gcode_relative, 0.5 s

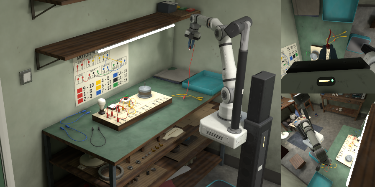R 591 -222 408, 18 -3 -98, -94 -29 -16, 12. Base. Camera -1267 2177 1337, 65 -65 -40, -71 -71 1

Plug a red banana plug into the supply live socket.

G91 G1 X13.7 Y-43.9 Z66.2 A-6.3 B-7.9 C-6.3 S0.0
